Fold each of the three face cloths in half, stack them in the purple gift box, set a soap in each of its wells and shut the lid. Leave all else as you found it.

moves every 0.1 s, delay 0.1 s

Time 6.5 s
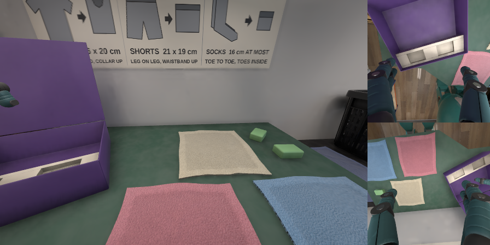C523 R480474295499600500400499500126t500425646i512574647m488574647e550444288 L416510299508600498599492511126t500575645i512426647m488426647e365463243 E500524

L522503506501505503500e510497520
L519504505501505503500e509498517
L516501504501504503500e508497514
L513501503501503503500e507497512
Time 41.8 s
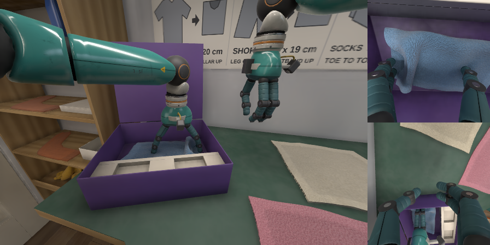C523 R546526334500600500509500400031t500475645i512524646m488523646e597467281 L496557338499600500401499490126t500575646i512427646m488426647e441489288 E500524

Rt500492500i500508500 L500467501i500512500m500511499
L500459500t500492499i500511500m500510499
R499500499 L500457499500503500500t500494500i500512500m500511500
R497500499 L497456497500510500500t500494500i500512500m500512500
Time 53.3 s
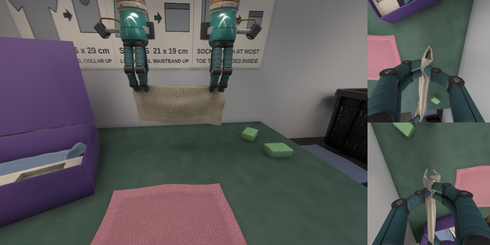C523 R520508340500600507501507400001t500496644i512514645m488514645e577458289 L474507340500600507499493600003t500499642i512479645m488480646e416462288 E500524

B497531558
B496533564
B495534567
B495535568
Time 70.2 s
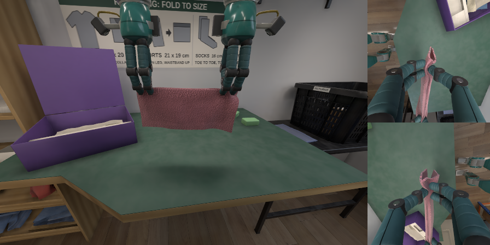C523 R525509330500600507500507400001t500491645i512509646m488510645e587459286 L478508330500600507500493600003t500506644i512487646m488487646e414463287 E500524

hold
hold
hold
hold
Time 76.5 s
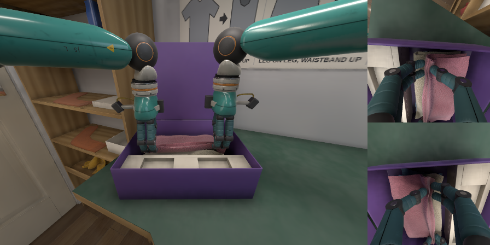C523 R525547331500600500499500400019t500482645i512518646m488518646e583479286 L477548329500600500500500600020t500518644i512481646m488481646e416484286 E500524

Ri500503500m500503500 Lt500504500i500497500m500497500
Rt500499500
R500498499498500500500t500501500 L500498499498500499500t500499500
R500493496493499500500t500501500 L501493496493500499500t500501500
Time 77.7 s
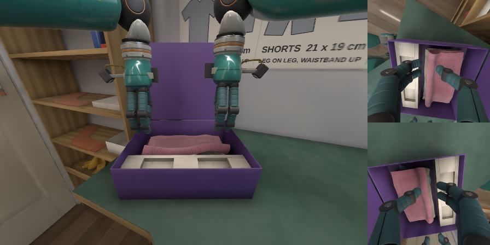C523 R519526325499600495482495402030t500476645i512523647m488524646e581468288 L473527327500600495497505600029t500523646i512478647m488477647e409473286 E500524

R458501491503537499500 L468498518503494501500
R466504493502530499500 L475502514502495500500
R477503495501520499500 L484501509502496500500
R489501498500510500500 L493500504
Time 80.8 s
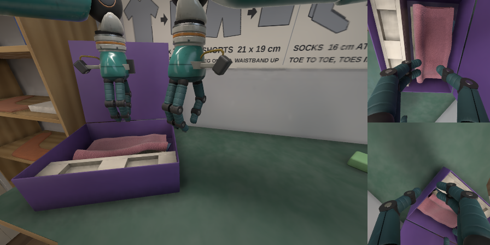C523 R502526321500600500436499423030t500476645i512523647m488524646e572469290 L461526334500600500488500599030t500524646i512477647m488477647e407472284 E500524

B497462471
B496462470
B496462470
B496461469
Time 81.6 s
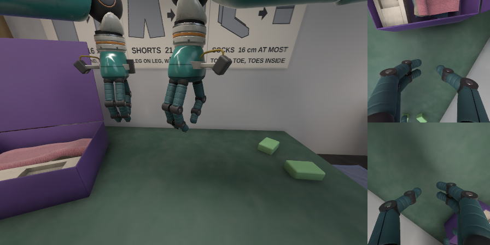C523 R502526321500600499436499423030t500476645i512523647m488524646e573469289 L461526334500600500488500599030t500524646i512477647m488477647e407472284 E500524

B496460469
B497461469
B497462470
B497463471
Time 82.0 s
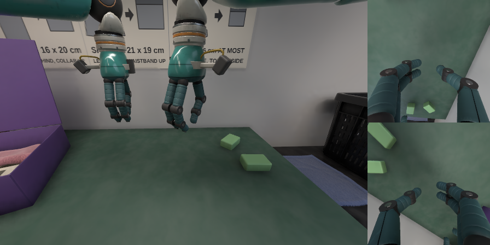C523 R502526321500600500436499423030t500476645i512523647m488524646e572469290 L461526334500600500488500599030t500524646i512477647m488477647e407472284 E500524

B497464472
B497466473
B497467474
B497469476
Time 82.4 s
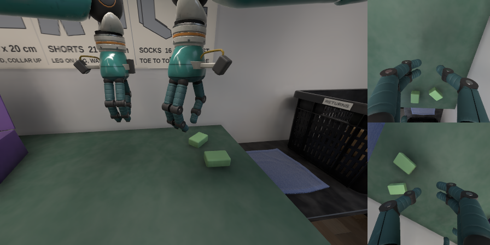C523 R502526321500600500436499423030t500476645i512523647m488524646e572469290 L461526334500600500488500599030t500524646i512477647m488477647e407472284 E500524

B497471477
B498473479
B498475480
B498477482
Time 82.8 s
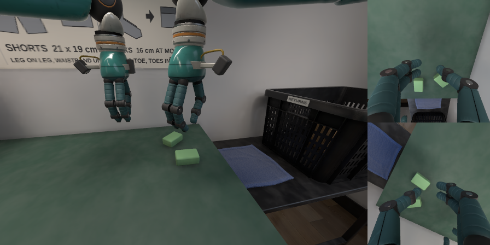C523 R502526321500600500436499423030t500476645i512523647m488524646e571469290 L461526334500600500488500599030t500524646i512477647m488477647e406472284 E500524

B499479484
B499482487
B499485489
B499488490
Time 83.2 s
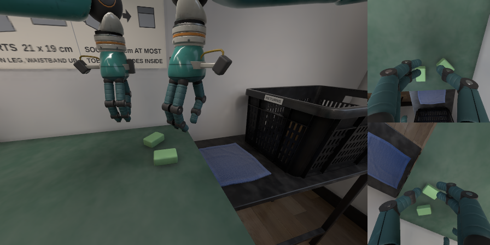C523 R502526321500600500436499423030t500476645i512523647m488524646e570469290 L460526334500600500488500599030t500524646i512477647m488477647e405472283 E500524

B499491492
B499493495
B500496497
hold
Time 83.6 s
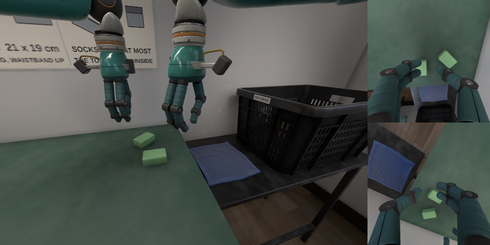C523 R502526321500600500436499423030t500476645i512523647m488524646e570469291 L461526334500600500488500599030t500524646i512477647m488477647e404472283 E500524

hold
hold
hold
hold
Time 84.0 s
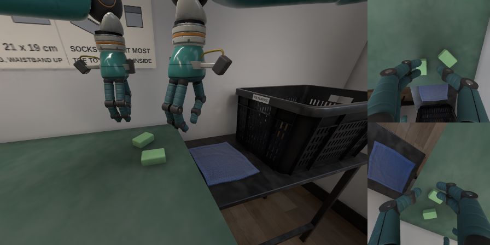C523 R502526321500600500436500423030t500476645i512523647m488524646e570469291 L461526334500600500488500599030t500524646i512477647m488477647e404472283 E500524

hold
hold
R489501501500511500500 L498502512500509500500t500502500i500497500m500498500
R477502502500523500500 L495503525500520500500t500511500i500489500m500490500
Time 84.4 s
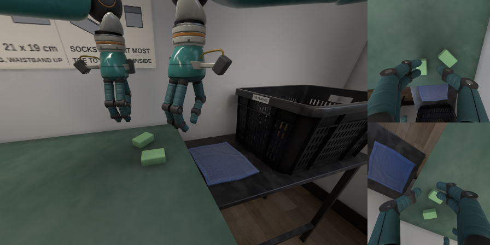C523 R500526321500600500431500427030t500476645i512523647m488524646e568469291 L460526336500600500493500600031t500525646i512477647m488476647e405472284 E500524

R468503502500531500500 L493505537500529500500t500519500i500481500m500482500
R465503502500535500500 L492508544500534500500t500524500i500476500m500476500
R469502502500531500500 L493516542500533500500t500525500i500473500m500473500
R477502502500523500500 L494524534500528501500t500523499i500476499m500476499
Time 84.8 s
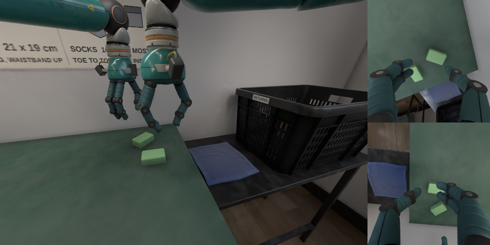C523 R486527322500600500406500466030t500476645i512523647m488524646e554470291 L458530353501600499538500593081t500550646i512452647m488452648e418472288 E500524

R488501501501512500500 L496529519501516501500t500515499
L499527507
L500517501501501500500t500503500i500497500
hold
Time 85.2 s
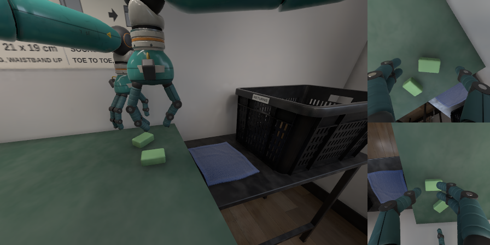C523 R483527322500600500403500476030t500476645i512523647m488524646e551470291 L457540358500600500551500586111t500564645i512436646m488437646e426476290 E500524

Lm500499500
hold
L501502500t500494500i500505500m500505500
L508511497500501500500t500487500i500512500m500513500
L515521493500502500500i500512500m500513500
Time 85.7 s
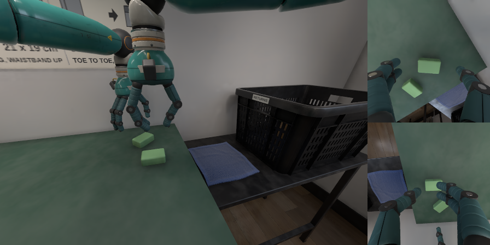C523 R483527322500600500403500476030t500476645i512523647m488524646e551470291 L457541358500600500551500586106t500562646i512439647m488439646e426477290 E500524

L516527492500503500500t500492500i500512500m500512500
L513528494t500496500i500512500m500513500
R500500500 L506525497500501500500t500496500i500512500m500513500
L502521499t500494500i500512500m500511500
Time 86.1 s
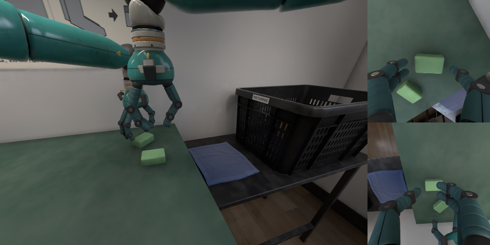C523 R483527322500600500403500476030t500476645i512523647m488524646e551470291 L463552355500600500553500585080t500552646i512454646m488456646e429483289 E500524

L500512500t500492500i500505500m500505500
Lt500491500i500505500m500498500
L500500500t500501500i500502500m500502500
Lt500497500i500506499m500508499
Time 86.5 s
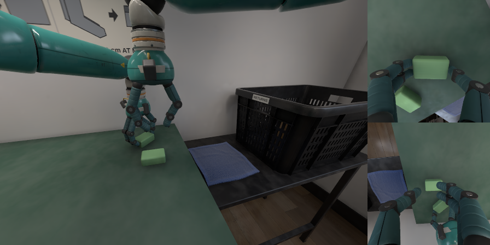C523 R483527322500600501403500476030t500476645i512523647m488524646e551470291 L463556355500600500554500584068t500545646i512461647m488461646e430485289 E500524

Lt500492500i500511499m500511499
Lt500488499i500511499
Lt500485499i500512499m500510499
Lm500510499
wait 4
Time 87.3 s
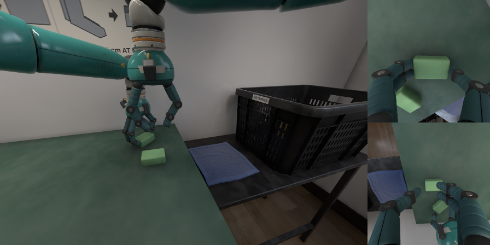C523 R483527322500600500403500476030t500476645i512523647m488524646e551470291 L463556355500600500554500584065t500546646i512464647m488464646e430485289 E500524

hold
Rt500491500i500508500m500508500 L500487500
Rt500482500i500517500m500517500 L500472500
Rt500476500i500524500m500523500 L498462500
Rt500474500i500527500m500526500 L495461497500501500500
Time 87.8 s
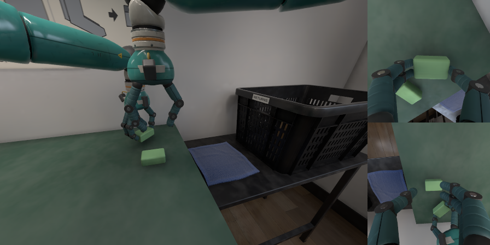C523 R483527322500600501403500476061t500460646i512538647m488538647e551470291 L463547355500600500554500584065t500546646i512464647m488464647e426480289 E500524

Rt500475500i500525500m500526500 L485462492500503500500
R499502501t500484500i500517500 L473465486500505500500
R493508505t500491499i500509499 L461472479500507500500
R487515510 L455479475500509500500
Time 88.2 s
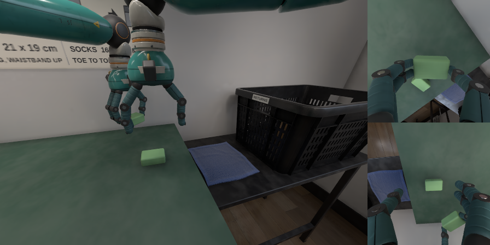C523 R482529323500600500403500476109t500436646i512563647m488563647e549471291 L452532349500600501560500580065t500546646i512464647m488464647e410472286 E500524

R482522516499500500500 L453483474499510500500
R479526519 L456483476499509500500
R480524517 L466487481499507500500
R485519513 L476490486500505500500
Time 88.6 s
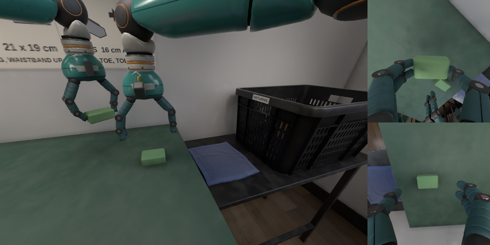C523 R474538331500600499403500476112t500435645i512564647m488564647e535475288 L434525339500600500569500572065t500546646i512464647m488464647e392468276 E500524

R492510507 L488495493
hold
R500500501 L501500500499500500500
hold
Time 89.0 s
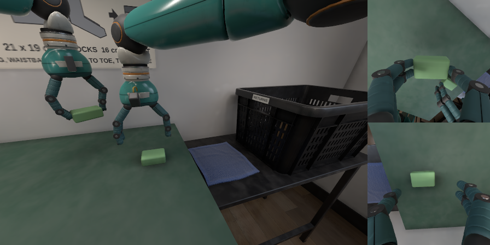C523 R472541333500600500403500476112t500435645i512564646m488564647e530476286 L431524337500600500571500570065t500546646i512464647m488464647e389468274 E500524

hold
R505512500500501500500t500507500i500495500m500497500
R511524500t500515500i500488500m500489500
R511529500500501500500t500513500i500488500m500489500
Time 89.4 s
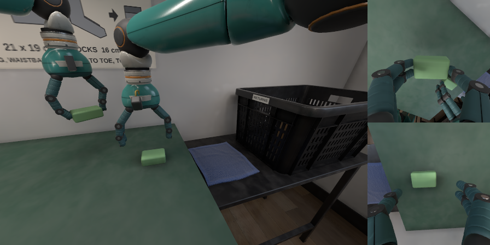C523 R475546333500600500403500476100t500442645i512559647m488560647e532479286 L431524337500600500571500570065t500546646i512464647m488464647e389468274 E500524

R507527500i500488500m500489500
R503524500500501500500t500503500i500488500m500489500
R501520500t500503500i500488500m500489500
R500511500t500505500i500488500m500489500
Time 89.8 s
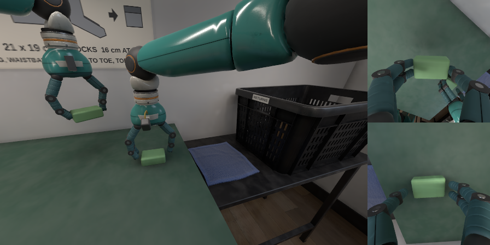C523 R477556333500600500403500478077t500450645i512543646m488546647e532485285 L431524337500600500571500570065t500546646i512464647m488464647e389468274 E500524

Rt500508500i500495500m500489500
R500500500t500509500i500501500m500495500
Rt500497500i500499500m500500499
Rt500501500i500494499m500496499
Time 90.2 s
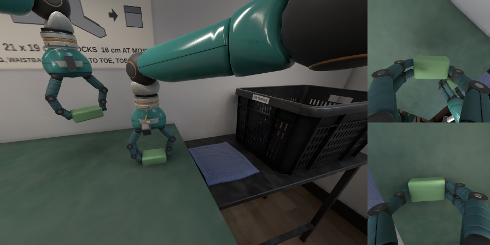C523 R476557333500600500403500478068t500455645i512540647m488540647e532485285 L431524337500600500571500570065t500546646i512464647m488464647e389468274 E500524

Rt500507500i500490499m500491499
Rt500513499i500490499m500489499
Rm500491499
Rt500515499i500489499m500489499
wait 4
R500485500e505489504
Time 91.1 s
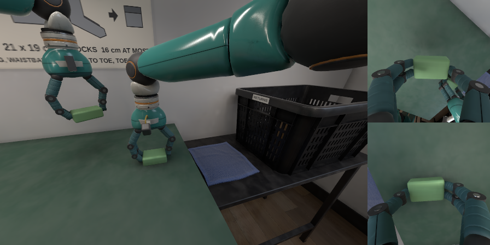C523 R476557333500600500403500478065t500454645i512536646m488537647e532485285 L431524337500600500571500570065t500546646i512464647m488464647e389468274 E500524

R500469500e508480507
R501459500
R501457497500498500500 L501500498
R502455489500492500500 L506500489
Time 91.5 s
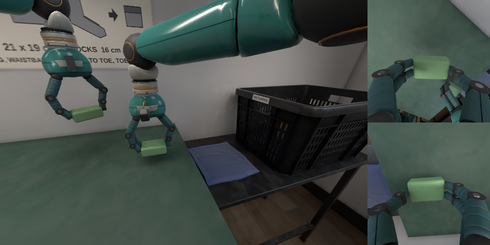C523 R477544332500600500403500477065t500455645i512536647m488537647e536477288 L431524337500600500571500570065t500546646i512464647m488464647e389468274 E500524

R504457479500484500500 L513499478
R508466465500475500500 L521499465
R510477456500469500500e531488506 L526500456
R509486459500471500500 L523500460
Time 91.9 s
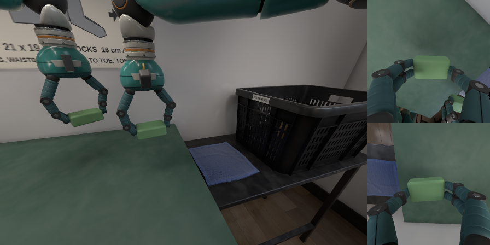C523 R479528321500600501413500451065t500455645i512536647m488537647e549470291 L438524326500600500571500570065t500546646i512464647m488464647e385467270 E500524

R506491470500478499500 L518499470
R502497484499488499500 L509500485
L503500495
R500500500
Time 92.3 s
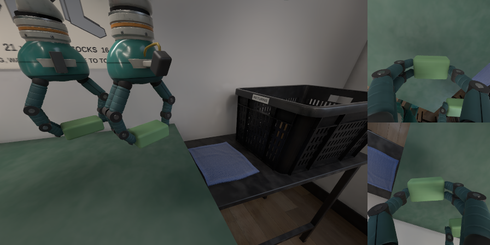C523 R481525310500600501429501429065t500455645i512536647m488537647e552469291 L443524315500600500571500571065t500546646i512464647m488464647e383467269 E500524

hold
hold
hold
hold
B499502500
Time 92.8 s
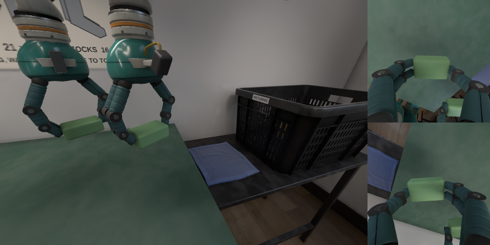C523 R481525310500600500429500430065t500455645i512536647m488537647e552469291 L444524315500600499571500571065t500546646i512464647m488464647e383467269 E500524

B498505500
L499500500 B497507500
B496509499
B494511499
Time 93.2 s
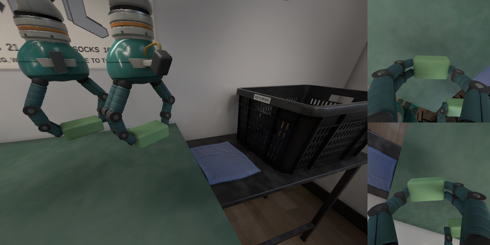C523 R481525310500600500429500430065t500455645i512536647m488537647e552469291 L443524315500600499571500571065t500546646i512464647m488464647e383467269 E500524

B493514499
B492516500
B492518499
B491520499
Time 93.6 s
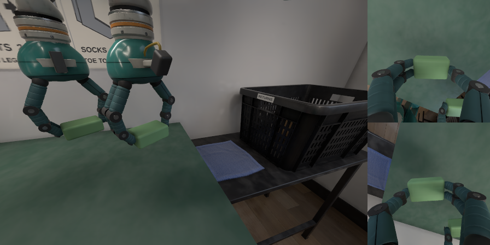C523 R481525310500600500429500430065t500455645i512536647m488537647e552469291 L443524315500600499571500571065t500546646i512464647m488464647e383467269 E500524

B490522499
B489524499
B488526499
B487527499
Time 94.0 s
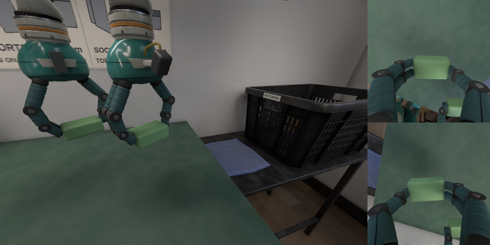C523 R481525310500600500429500430065t500455645i512536647m488537647e552469291 L443524315500600499571500571065t500546646i512464647m488464647e383467269 E500524

B486529498
B485531498
B484533498
B484534499
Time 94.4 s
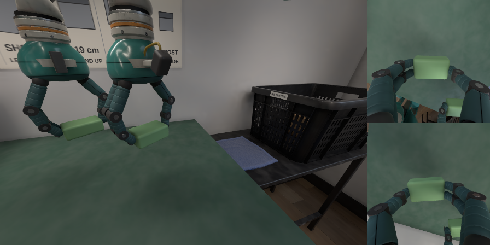C523 R481525310500600500429500430065t500455645i512536647m488537647e552469291 L443524315500600499571501571065t500546646i512464647m488464647e383467269 E500524

B484535498
B483536498
B482537498
B482538498
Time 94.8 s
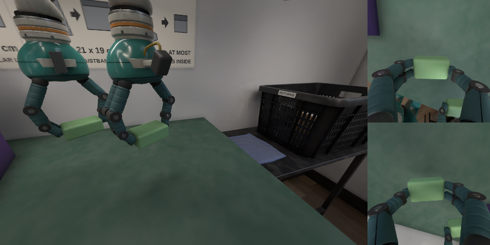C523 R481525310500600500429500430065t500455645i512536647m488537647e552469291 L443524315500600499571501571065t500546646i512464647m488464647e383467269 E500524

B482539498
B481539498
B481540498
B481541498
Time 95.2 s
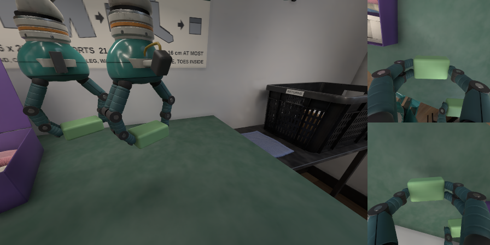C523 R481525310500600500429500430065t500455645i512536647m488537647e552469291 L443524315500600499571501571065t500546646i512464647m488464647e383467269 E500524

B481541498
B481541498
B481541498
B481540498
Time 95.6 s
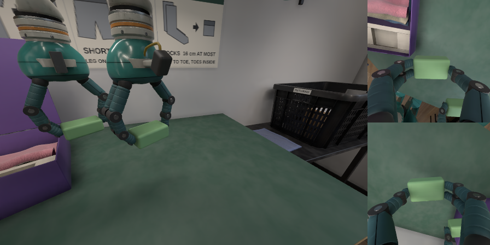C523 R481525310500600500429500430065t500455645i512536647m488537647e552469291 L443524315500600499571500571065t500546646i512464647m488464647e383467269 E500524

B481540498
B481540498
B481540498
B481539498
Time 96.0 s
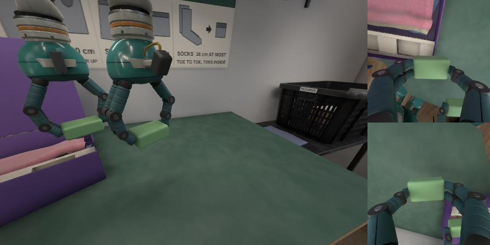C523 R481525310500600500429500430065t500455645i512536647m488537647e552469291 L443524315500600499571500571065t500546646i512464647m488464647e383467269 E500524

B482538499
B482537499
B483536498
B484535498
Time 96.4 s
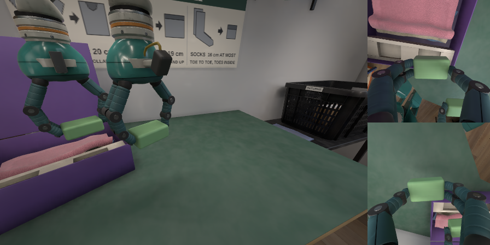C523 R481525310500600500429500430065t500455645i512536647m488537647e552469291 L443524315500600499571500571065t500546646i512464647m488464647e383467269 E500524

B484534498
B485532498
B485531498
B486529499
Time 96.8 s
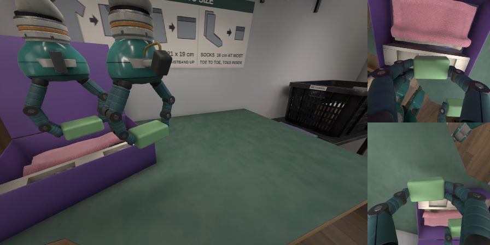C523 R481525310500600500429500430065t500455645i512536647m488537647e552469291 L443524315500600499571500571065t500546646i512464647m488464647e383467269 E500524

B487528499
B488526499
B489524499
B490522499
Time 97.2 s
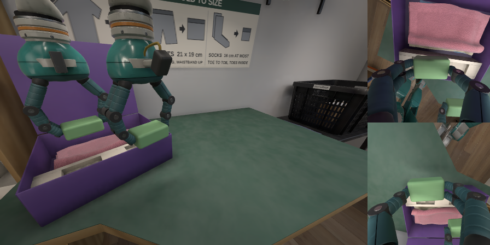C523 R481525310500600500429500430065t500455645i512536647m488537647e553469291 L443524315500600499571500571065t500546646i512464647m488464647e384467269 E500524

B490520499
B491518499
B493516499
B494513499
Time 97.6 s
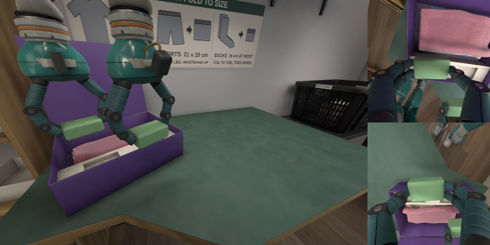C523 R481525310500600500429500430065t500455645i512536647m488537647e553469292 L443524315500600500571500571065t500546646i512464647m488464647e383467269 E500524

B495511499
B495509500
B496507500
B498505500
